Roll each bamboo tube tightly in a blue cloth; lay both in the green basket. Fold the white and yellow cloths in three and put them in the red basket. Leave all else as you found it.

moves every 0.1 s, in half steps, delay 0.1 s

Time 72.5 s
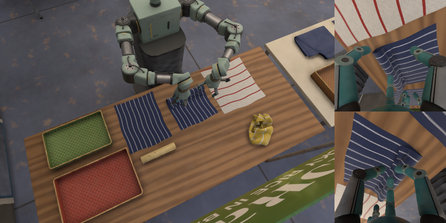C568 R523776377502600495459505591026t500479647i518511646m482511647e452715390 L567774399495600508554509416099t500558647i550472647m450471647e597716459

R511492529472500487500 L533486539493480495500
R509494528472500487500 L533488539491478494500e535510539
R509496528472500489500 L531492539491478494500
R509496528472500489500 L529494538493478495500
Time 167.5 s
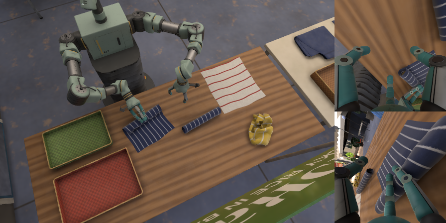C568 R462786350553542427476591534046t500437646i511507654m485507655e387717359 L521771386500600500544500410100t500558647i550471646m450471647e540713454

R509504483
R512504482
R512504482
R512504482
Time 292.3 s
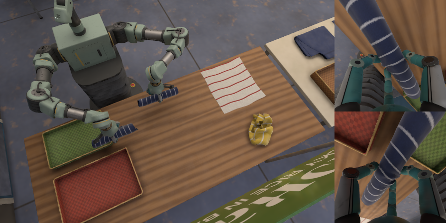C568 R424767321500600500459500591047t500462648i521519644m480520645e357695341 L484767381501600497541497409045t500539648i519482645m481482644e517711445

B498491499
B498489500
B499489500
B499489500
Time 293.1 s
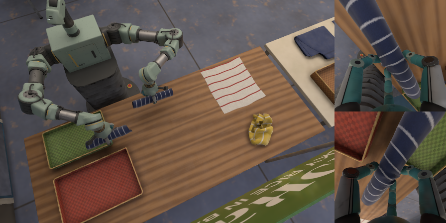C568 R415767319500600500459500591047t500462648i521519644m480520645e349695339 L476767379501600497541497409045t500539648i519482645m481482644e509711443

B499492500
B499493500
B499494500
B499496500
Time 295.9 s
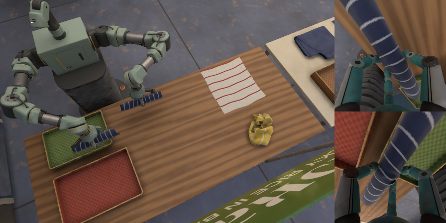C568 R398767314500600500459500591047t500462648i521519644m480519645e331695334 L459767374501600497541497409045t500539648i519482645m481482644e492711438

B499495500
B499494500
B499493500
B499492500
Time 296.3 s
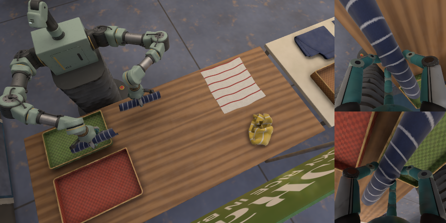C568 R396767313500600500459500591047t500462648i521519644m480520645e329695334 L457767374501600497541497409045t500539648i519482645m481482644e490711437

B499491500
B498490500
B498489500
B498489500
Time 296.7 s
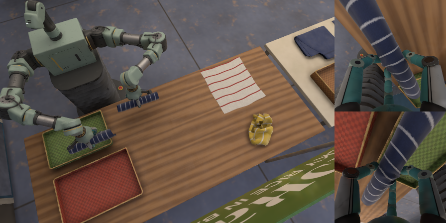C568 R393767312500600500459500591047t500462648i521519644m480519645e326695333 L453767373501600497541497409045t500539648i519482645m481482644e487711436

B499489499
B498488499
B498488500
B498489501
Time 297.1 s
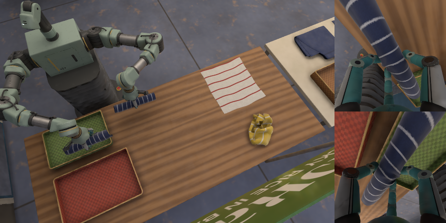C568 R388767311500600500460500591047t500462648i521519644m480520645e321695332 L449767371501600497541497409045t500539648i519482645m481482644e482711435

B499490500
B499490500
B498491500
B498492500
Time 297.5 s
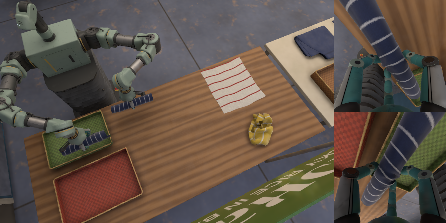C568 R384767310500600500459500591047t500462648i521519644m480519645e317695331 L445767371501600497541497409045t500539648i519482645m481482644e478711434

B499493499
B499494500
B499495500
B499496500
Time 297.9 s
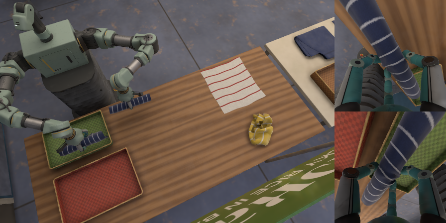C568 R381767309500600500459500591047t500462648i521519644m480519645e314695330 L442767370501600497541497409045t500539648i519482645m481482644e475711433

hold
hold
B500499500
B500497500
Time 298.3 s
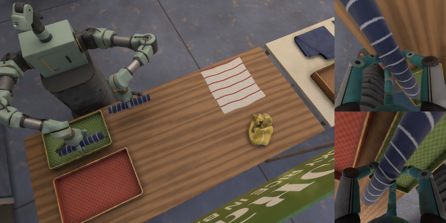C568 R380767309500600500460500591047t500462648i521519644m480519645e313695330 L441767370501600497541497409045t500539648i519482645m481482644e474711433

B500495500
B499494500
B499492500
B498491500
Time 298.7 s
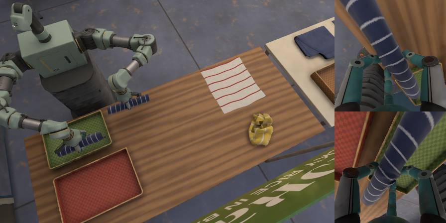C568 R379767309500600500460500591047t500462648i521519644m480519645e312695329 L439767369501600497541497409045t500539648i519482645m481482644e473711432

B498490500
B498490500
B499489500
B499489500
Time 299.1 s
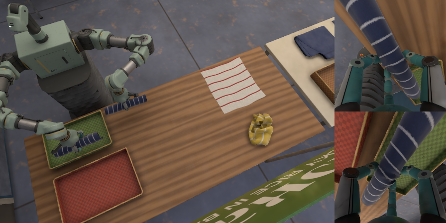C568 R375767308500600500460500591047t500462648i521519644m480519645e308695328 L435767368501600497541497409045t500539648i519482645m481482644e469711432

B498489500
B498490500
B498490500
B499491500
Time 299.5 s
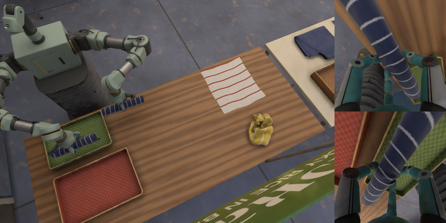C568 R370767307500600500460500591047t500462648i521519644m481519645e304695327 L431767367501600497541497409045t500539648i519482645m481482644e465711430

B499493500
B499495500
B499496500
hold
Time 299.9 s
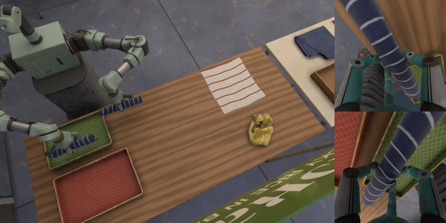C568 R368767306500600500460500591047t500462648i521519644m481519645e301695326 L429767366501600497541497409044t500539648i519482645m481482644e462711430

hold
hold
hold
R499502504
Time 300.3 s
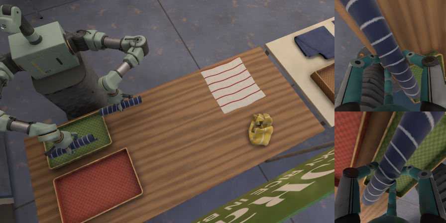C568 R368767306500600500460500591047t500462648i521519644m481519645e301695326 L428767366501600497541497409044t500539648i519482645m481482644e461711430

R501510504
R507522507
R511528508
R511534508
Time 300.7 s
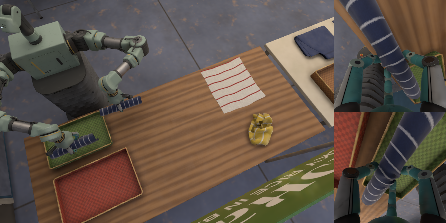C568 R368768306500600500460500591047t500462648i521519644m481519645e301696326 L428767366501600497541497409044t500539648i519482645m481482644e461711430

R511538508
R508542510
R506542509
R502544509
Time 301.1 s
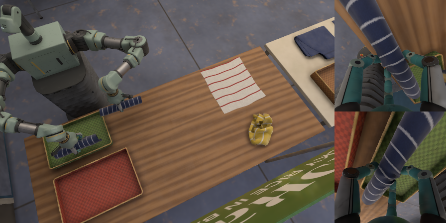C568 R371776307500600500460500591047t500462648i520519644m481519645e303700325 L428767366501600497541497409044t500539648i519482645m481482644e461711430

R500544508498498500500
R498544510e511528496
R498544510e509526498
R496538511e509522498
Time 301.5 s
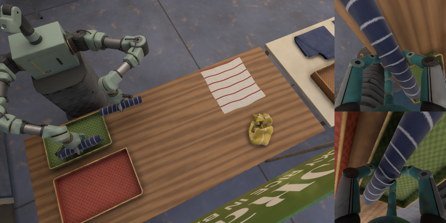C568 R371783309500600500459500591047t500462648i520519644m481520645e304704324 L428767366501600497541497409044t500539648i519482645m481482644e461711430

R493534513
R491526515
R491518515
R492508511
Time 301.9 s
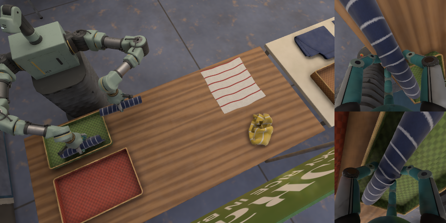C568 R371789310500600500459500591047t500462648i520519644m481519645e305707324 L428767366501600497541497409044t500539648i519482645m481482644e461711430

hold
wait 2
R498496502
R498498502
R498500502
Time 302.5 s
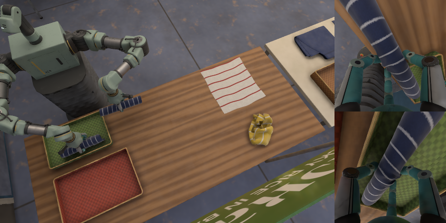C568 R370790311500600500459500591046t500462648i520519644m481519645e304708324 L428767366501600497541497409044t500539648i519482645m481482644e461711430

R497502504
R495504503500502500500
R495506505
R495506505
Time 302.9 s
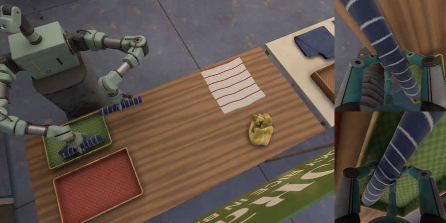C568 R370791311500600500459500591046t500462648i520519644m481519645e304708324 L428767366501600497541497409044t500539648i519482645m481482644e461711430

R495504503
R495502503
hold
hold
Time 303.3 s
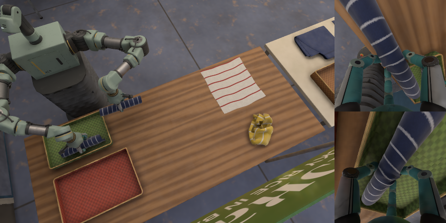C568 R370793312500600500460500591046t500462648i520519644m481519645e304709323 L428767366501600497541497409044t500539648i519482645m481482644e461711430

hold
R498500502t500518495i495490497m504489497
Rt500506498i507496501m493496501
Rt500491499i520504502m479504502
Rt500487499i524507502m475506502
Rt500486499i523508500m477507500
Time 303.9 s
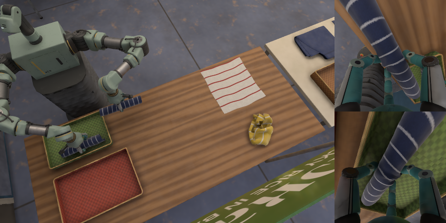C568 R370793312500600500460500591054t500460647i526520646m474520646e304709323 L428767366501600497541497409044t500539648i519482645m481482644e461711430

Rt500493500i511505500m489505500
Ri503501500m496502500
Rm501500500
Rm501500500
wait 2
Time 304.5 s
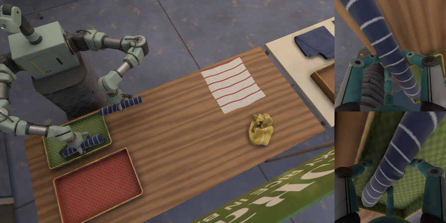C568 R370793312500600500460500591089t500448647i545526647m455526647e304709323 L428767366501600497541497409044t500539648i519482645m481482644e461711430

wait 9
R498490502
R498480502
R498468502
R498458502
R496450501502500498500
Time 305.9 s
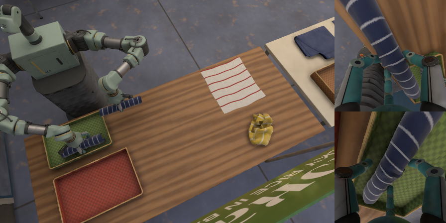C568 R370791312500600500459500591089t500448647i545526647m455526647e304708324 L428767366501600497541497409044t500539648i519482645m481482644e461711430

R496446501
R496446501
R498448502e502472509
R498456502
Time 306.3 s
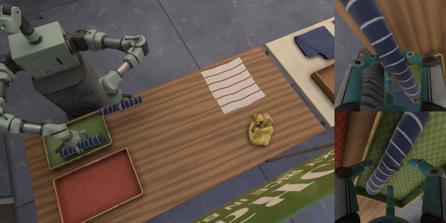C568 R370783312500600501459500591089t500448647i545526647m455526647e303704324 L428767366501600497541497409044t500539648i519482645m481482644e461711430

R498466502
R498478502
hold
hold
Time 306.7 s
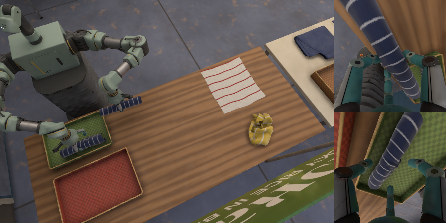C568 R370778312500600501459500591089t500448647i545526647m455526647e303700325 L428767366501600497541497409044t500539648i519482645m481482644e461711430

hold
R486488497 L485496495
R475480491 L472496487
R458468484 L455496477
R447460478500498500500 L443494469502500500500
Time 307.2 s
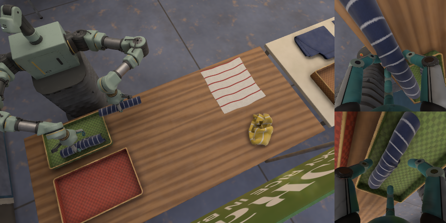C568 R368776311500600501460499591089t500448647i545526647m455526647e301699325 L426767365501600497541497409044t500539648i519482645m481482644e461711428

R438454474 L432494463
R430452470 L427494458
R426454470498500500500e442476495 L423496457
R424460469e440478497 L423496457502500500500
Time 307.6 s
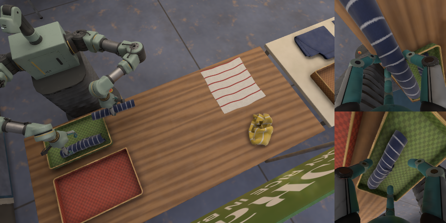C568 R359769307500600501459500591089t500448647i545526647m455526647e293696324 L416767359501600498541498409044t500539648i519482645m481482644e458711419

R424468469 L423496457
R422476469 L423494457
R422484469 L423496457
R421486467 L423496457502500502500
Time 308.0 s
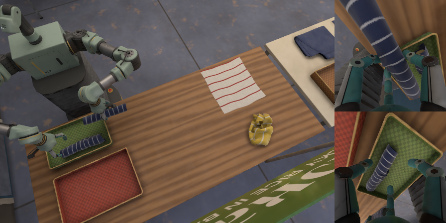C568 R349765302501600500459500591089t500448647i545526647m455526647e282692324 L406767353501600499541499409044t500539648i519482645m481482644e452710407

R421488467 L423496457
R421490467 L422496459
R420492469 L422498459
R418492468e445506502 L424500459
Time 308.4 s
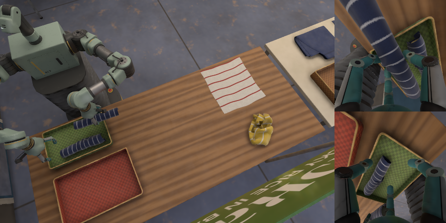C568 R337764297501600500459500591089t500448647i545526647m455526647e271693323 L394767346500600500541500409044t500539648i519482645m481482644e444710396

R418492468 L425504457
R417492468 L427506458
R416494470 L426512460
R417494468 L426514460
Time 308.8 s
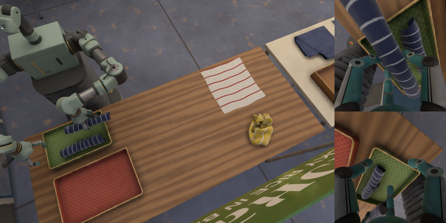C568 R323763291501600500459500591089t500448647i545526647m455526647e261694324 L381768338500600500541500409044t500539648i519482645m481482644e435711386

R417494468 L426518460
R417494468 L428520460
R422496471 L434520463
R428496474e464510507 L441518468
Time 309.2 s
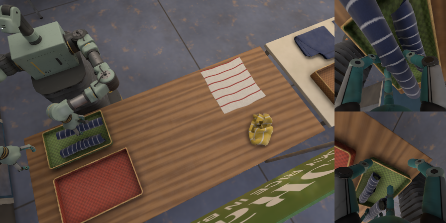C568 R309762285501600500459500591089t500448647i545526647m455526647e252696325 L369771331500600500541500409044t500539648i519482645m481482644e425713378

R441496479500500502500 L452514475
R454496485 L463510481
R473496493 L478506490
hold
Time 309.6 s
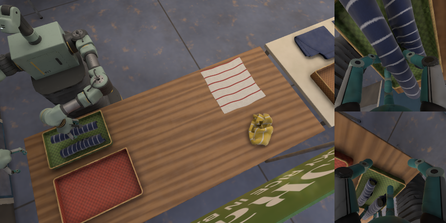C568 R300762281500600500459500591089t500448647i545526647m455526647e246697327 L362774327500600500541500409044t500539648i519482645m481482644e417715372

L496498499
L500496502
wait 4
R503496505 L503496505
hold
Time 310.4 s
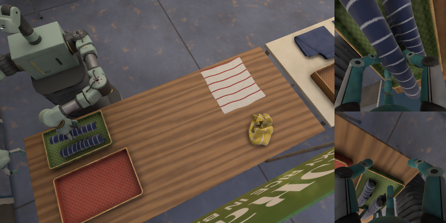C568 R299762281500600500459500591089t500448647i545526647m455526647e245698327 L361775326500600500541500409044t500539648i519482645m482482644e415715371

hold
R503496505 L504496503
hold
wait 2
L501500504
